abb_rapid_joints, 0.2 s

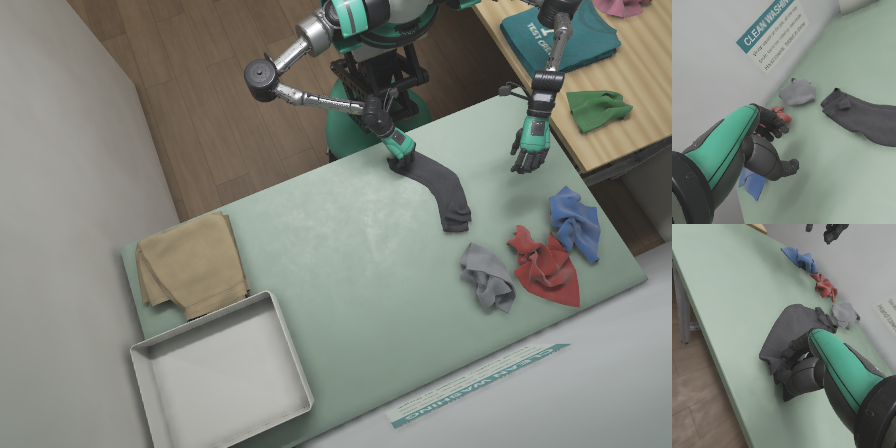R joints 89 77 -79 132 68 -51 25, 479 -168 17, 5 4 -100, 81 58 6, 0, tips 16 44 121, 20 60 125, 5 58 125, -12 54 121, -28 56 110. L joints 109 39 -80 88 75 -56 23, 679 75 151, 17 -11 -98, -85 48 -20, 45, tips 15 -17 125, 21 -77 125, 4 -76 125, -12 -77 122, -28 -79 110. Torso joints 134. Base. Camera 944 -578 1206, -27 10 -96, 40 92 -2
T_ROB_R: MoveAbsJ [89.3,77.0,-79.0,131.9,68.1,-50.7,24.8], vmax, fine, tool0;
T_ROB_R: g_MoveTo 0.2;
T_ROB_R: Set_thumb [16.0,44.0,121.1];
T_ROB_R: Set_index [20.0,59.8,125.3];
T_ROB_R: Set_middle [4.6,58.5,125.1];
T_ROB_R: Set_ring [-12.3,54.0,121.5];
T_ROB_R: Set_little [-27.9,55.6,109.5];
T_ROB_L: MoveAbsJ [108.6,39.2,-80.1,88.1,74.6,-55.9,23.4], vmax, fine, tool0;
T_ROB_L: g_MoveTo 45.0;
T_ROB_L: Set_thumb [15.3,-16.6,124.7];
T_ROB_L: Set_index [21.1,-76.7,125.5];
T_ROB_L: Set_middle [4.3,-76.5,125.2];
T_ROB_L: Set_ring [-12.4,-76.9,122.0];
T_ROB_L: Set_little [-27.5,-79.2,109.5];
Set_torso [134.4];
Set_base [0.0,0.0,0.0];

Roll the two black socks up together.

T_ROB_R: MoveAbsJ [90.8,74.7,-78.2,130.1,71.1,-54.6,23.9], vmax, fine, tool0;
T_ROB_R: g_MoveTo 0.0;
T_ROB_R: Set_thumb [19.0,67.5,108.8];
T_ROB_R: Set_index [19.7,40.1,117.0];
T_ROB_R: Set_middle [4.9,48.9,120.9];
T_ROB_R: Set_ring [-12.3,53.6,121.3];
T_ROB_R: Set_little [-27.9,55.5,109.5];
T_ROB_L: MoveAbsJ [108.6,39.2,-80.1,88.0,74.6,-55.9,23.3], vmax, fine, tool0;
T_ROB_L: g_MoveTo 45.4;
T_ROB_L: Set_thumb [15.2,-16.8,124.7];
T_ROB_L: Set_index [21.1,-76.5,124.9];
T_ROB_L: Set_middle [4.3,-76.2,125.2];
T_ROB_L: Set_little [-27.5,-79.4,109.5];
